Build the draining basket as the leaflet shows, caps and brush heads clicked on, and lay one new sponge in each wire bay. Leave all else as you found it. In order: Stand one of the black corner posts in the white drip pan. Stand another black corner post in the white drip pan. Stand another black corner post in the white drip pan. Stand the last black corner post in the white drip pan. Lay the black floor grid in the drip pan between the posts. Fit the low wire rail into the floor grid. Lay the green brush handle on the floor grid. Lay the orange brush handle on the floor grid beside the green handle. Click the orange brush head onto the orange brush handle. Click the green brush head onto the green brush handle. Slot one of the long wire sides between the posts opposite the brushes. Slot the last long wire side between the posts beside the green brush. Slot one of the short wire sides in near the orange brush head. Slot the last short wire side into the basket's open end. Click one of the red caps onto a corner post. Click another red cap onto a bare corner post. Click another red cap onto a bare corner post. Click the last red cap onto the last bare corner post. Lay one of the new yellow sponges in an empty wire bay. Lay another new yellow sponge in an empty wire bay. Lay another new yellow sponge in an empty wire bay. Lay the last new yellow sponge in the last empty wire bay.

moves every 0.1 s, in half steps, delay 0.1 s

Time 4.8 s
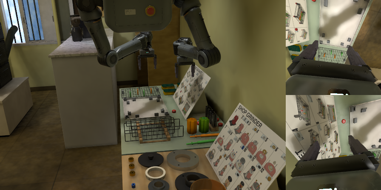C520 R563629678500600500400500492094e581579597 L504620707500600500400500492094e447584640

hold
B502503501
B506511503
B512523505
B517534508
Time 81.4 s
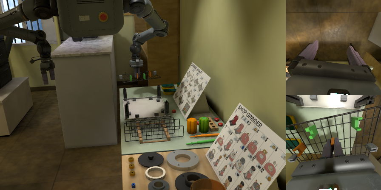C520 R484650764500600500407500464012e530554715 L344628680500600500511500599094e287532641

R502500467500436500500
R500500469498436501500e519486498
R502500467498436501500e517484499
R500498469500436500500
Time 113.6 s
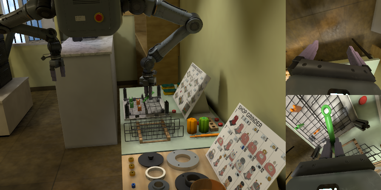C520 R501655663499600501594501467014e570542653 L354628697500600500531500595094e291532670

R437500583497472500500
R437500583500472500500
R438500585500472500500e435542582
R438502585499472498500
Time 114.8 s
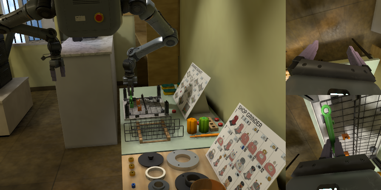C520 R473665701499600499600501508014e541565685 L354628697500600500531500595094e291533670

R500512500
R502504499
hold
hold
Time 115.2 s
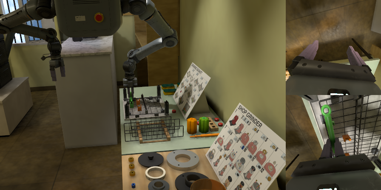C520 R473668701499600499600501508014e540566684 L354628697500600500531500595094e291532670

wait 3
R500502500502498499500
R500506500
R500510500
R500512500
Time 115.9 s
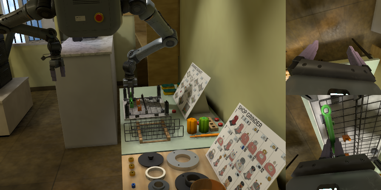C520 R473669701500600500600500509014e540566684 L354628697500600500531500595094e291532670

R499512498
R499510498500498500500
R500510500
R500510500
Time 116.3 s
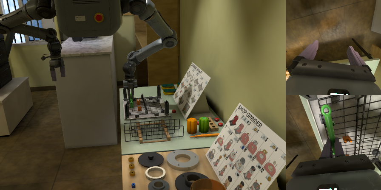C520 R473671700500600500600500510014e539567684 L354628697500600500531500595094e291532670

R500512500
R500512500
R500510500
R500510500
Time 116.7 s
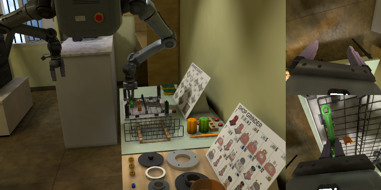C520 R473674701500600500599500510014e538568684 L354628697500600500531500595094e291533670

R500510500
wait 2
R500502500
R500500500500500500514
hold
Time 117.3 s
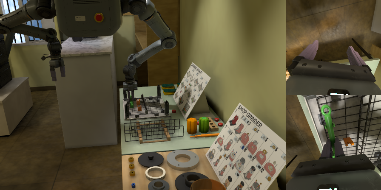C520 R473675700500600500599500510014e538568684 L354628697500600500531500595094e291533670

hold
hold
hold
hold
R500496500
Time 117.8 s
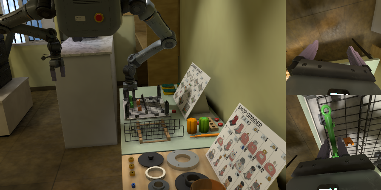C520 R473675700500600500599500510028e538568684 L354628697500600500531500595094e291533670

R500482500
R501466502502500499508
R501454502
R503448495
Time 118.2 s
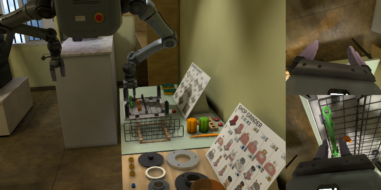C520 R473670701500600501599499510036e539567684 L354628697500600500531500595094e291532670

R520452473498508501500
R538462448498518501500
R552480428499526498500
R560496419499530498500
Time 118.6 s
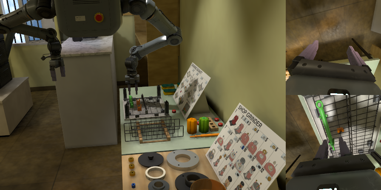C520 R479660693500600500600500501036e546563681 L354628697500600500531500595094e291532670

R562500415500530500500
R565500415500530500500
R562502415500530500500
R562500418500530500500
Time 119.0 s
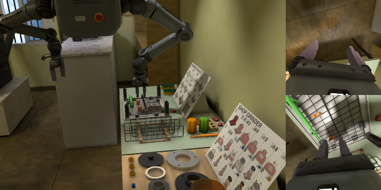C520 R493660674501600500597499477036e560556666 L354628697500600500531500595094e291532670

R562500415500530500500
R563500417501530502500
R563500417501530502500
R562500418500530500500
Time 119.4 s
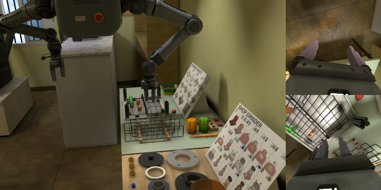C520 R507660655501600500589500455036e570544651 L354628697500600500531500595094e291532670

R562500418500530500500
R562500418500530500500
R563500417501532502500
R562500418501532502500
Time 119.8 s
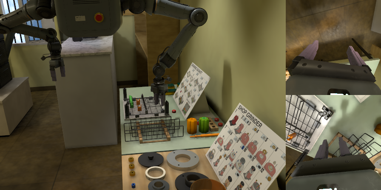C520 R521660637500600499576499436036e574533642 L354628697500600500531500595094e291532670

R565500418502530499500
R567502421502530499500
R570502424500530500500
R576500429500530500500
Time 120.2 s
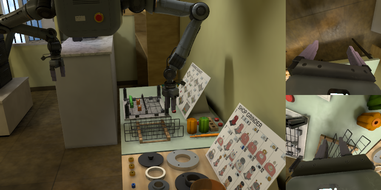C520 R536660619500600500559500419036e575527637 L354628697500600500531500595094e291532670

R581498431500530500500
R580500434500530500500
R582500435500530500500
R583500437500530500500
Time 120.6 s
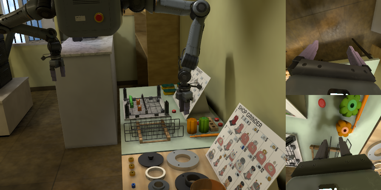C520 R554660603500600500538500408036e576525635 L354628697500600500531500595094e291532670

R583500437499530498500
R582502435499530498500
R578510438500530500500e490538488
R569522446500526500500
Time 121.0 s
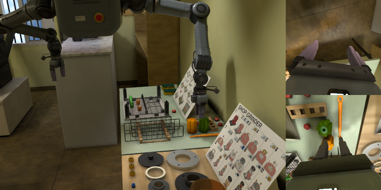C520 R572660589500600500516500401036e575528632 L354628697500600500531500595094e291532670

R541542471500516500500
R514552489
R502548499
R500536500
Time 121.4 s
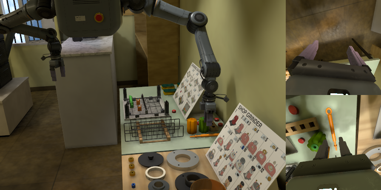C520 R580669583500600500506500400036e571539629 L354628697500600500531500595094e291533670

R500528500
R500524500
R498514501
R500504500
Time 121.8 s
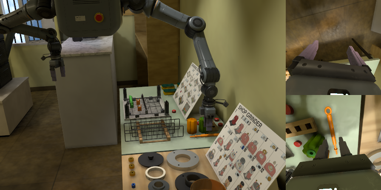C520 R580675583500600500506500400036e568545627 L354628697500600500531500595094e291533670

hold
hold
hold
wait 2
R501516502
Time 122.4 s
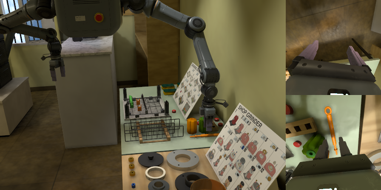C520 R580676583500600500506500400036e568546627 L354628697500600500531500595094e291533670

R503530500
R499538498500502500500
R500540500
R500534500
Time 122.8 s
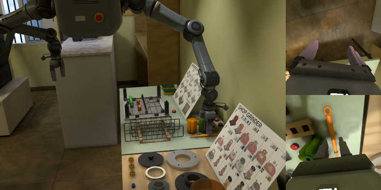C520 R580681583500600500506500400036e565551625 L354628697500600500531500595094e291533670

R500524500
R502512499
hold
R501500502
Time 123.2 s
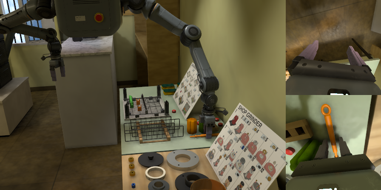C520 R580687583500600500505500400036e562556623 L354628697500600500531500595094e291533670

R501500502500500500464
hold
hold
hold
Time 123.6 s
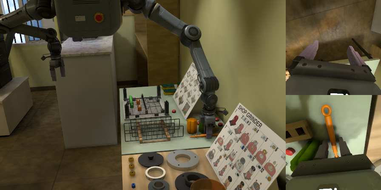C520 R580687584500600500505500400036e562556623 L354628697500600500531500595094e291533670

hold
hold
hold
hold
R499482498
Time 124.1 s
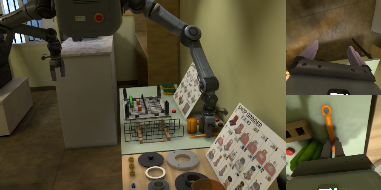C520 R580687583500600500505500400014e562556623 L354628697500600500531500595094e291533670

R497462497
R493444488
R478432477
R461422472501502502500e527450514
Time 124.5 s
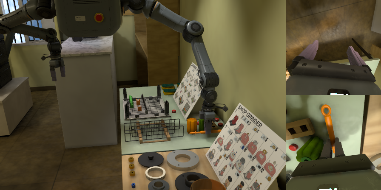C520 R579679582500600499505499400014e566549625 L354628697500600500531500595094e291532670

R447422476501508502500
R426444501500518500500
R408470524500526500500
R399490541501530502500
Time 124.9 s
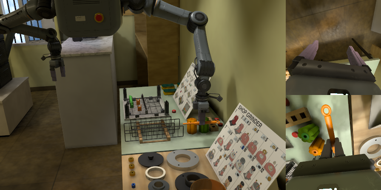C520 R568663578501600499498499400014e572538628 L354628697500600500531500595094e291533670

R400498546501532502500
R403500546500534500500
R407500551500534500500
R410500561500532500500
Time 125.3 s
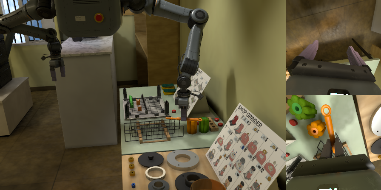C520 R546662588501600500474500404014e572536630 L354628697500600500531500595094e291533670

R418502570500532500500
R430502581501534502500
R440500588501534502500
R448500594500532500500
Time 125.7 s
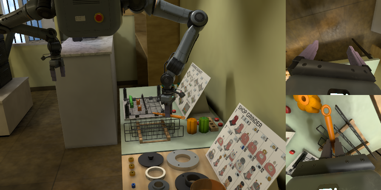C520 R527662603500600500450500414014e572537632 L354628697500600500531500595094e291533670

R451500598500532500500
R452500596500532500500e500508531
R452500596500532500500e497514531
R452500599500532500500
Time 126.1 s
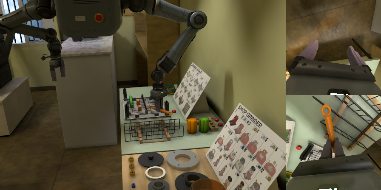C520 R516662625501600500430500429014e572539637 L354628697500600500531500595094e291533670

R452500596498534501500
R452500596500534500500
R452500596500532500500
R451500598500532500500
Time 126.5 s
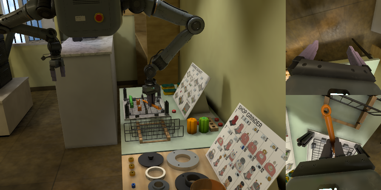C520 R504662649500600500413501452014e569547645 L354628697500600500531500595094e291533670

R452500596500534500500
R453500593498534501500e460556549
R454502592498532501500
R461502584499528498500
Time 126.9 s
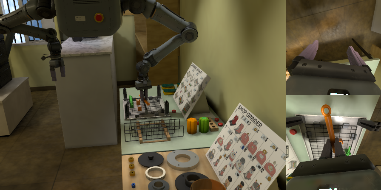C520 R494662668500600500404500472014e563556652 L354628697500600500531500595094e291533670

R467504566499524498500
R477510542500516500500
R489518522500508500500
R496524508
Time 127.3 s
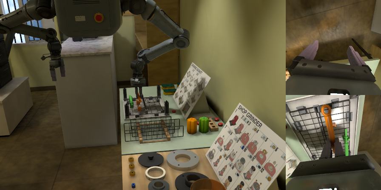C520 R487663683500600500401500490014e555565660 L354628697500600500531500595094e291533670

R498522501
R500514497
hold
hold
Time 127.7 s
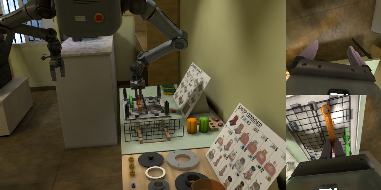C520 R486668684500600500400500491014e553567660 L354628697500600500531500595094e291533670

hold
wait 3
R500502503
R500506503
R500510503
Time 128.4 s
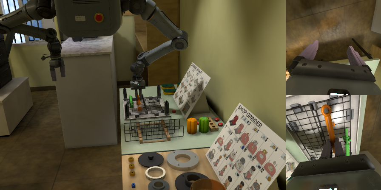C520 R487668685500600500400500491014e553567660 L354628697500600500531500595094e291533670

R498512501503502500500
R498512501
R500510500500500500500
R501510502
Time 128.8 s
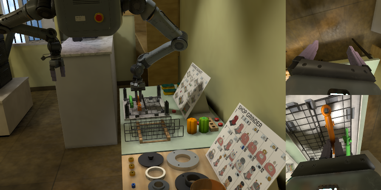C520 R486671685500600501400500492014e552567660 L354628697500600500531500595094e291533670

R501510502
R500510500
R500512500
R500512500
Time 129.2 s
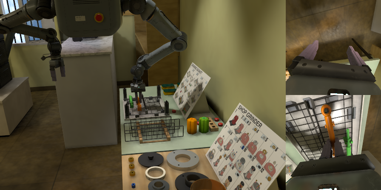C520 R486673685500600501400500491014e552568660 L354628697500600500531500595094e291533670

R500510500
R500508500
hold
hold
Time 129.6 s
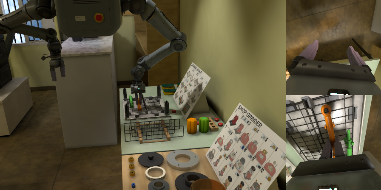C520 R486675685500600500400500491014e551569660 L354628697500600500531500595094e291533670

hold
R500502500500500500514
hold
hold
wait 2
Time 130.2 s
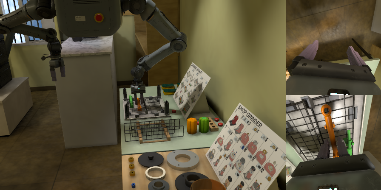C520 R486675685500600500400500491028e551569660 L354628697500600500531500595094e291533670

hold
R500490500
R500472500
R501458502e512484505
R500448500e514482507
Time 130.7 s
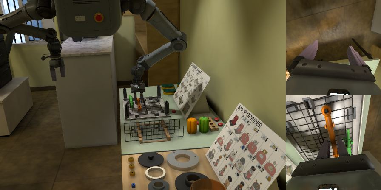C520 R486672685500600500400500491028e552568660 L354628697500600500531500595094e291533670

R500438500e514482507
R500426500e513482510
R501428502e510484512
R501444502e506490513
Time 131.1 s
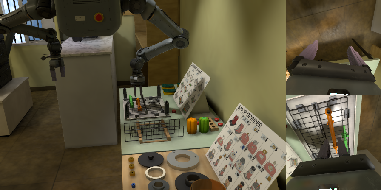C520 R486656685500600501400500491028e555563662 L354628697500600500531500595094e291532670

R500468500
R500488500
hold
hold
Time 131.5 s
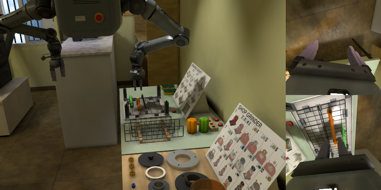C520 R487650685500600500400500492028e556562663 L354628697500600500531500595094e291532670

hold
B500499495
B501498485
R502500499 B502496473
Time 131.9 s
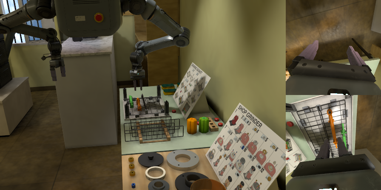C520 R487650685500600500400500493028e556562663 L355628698500600500532500595094e291532670

B503494463
B504493453
B504492445
B505491438
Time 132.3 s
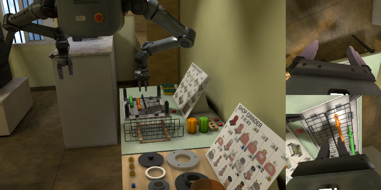C520 R496650678500600500400500505028e561562650 L367628708500600500543500590094e299532686

B505490432
B505489428
B505489425
B505489423
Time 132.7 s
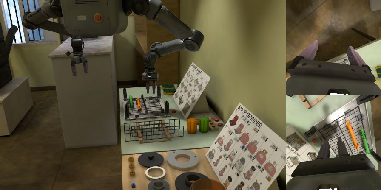C520 R509650665500600500404500526028e566562625 L389628722500600500562500579094e317532714

B505489424
B506489426
B506489429
R500500500502500499500 B505490433
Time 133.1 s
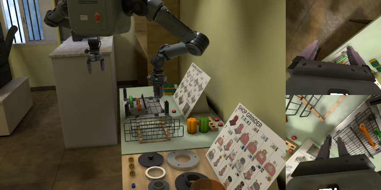C520 R520650648500600500412500548028e566562595 L416628731500600500578500562094e345532741

B504491440
B503492448
B503494456
B503495466
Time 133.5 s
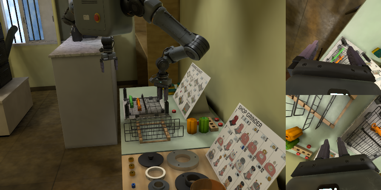C520 R525650633501600501422500563028e560562571 L438628734500600500588500547094e371533757

B502496476
B501498487
hold
hold
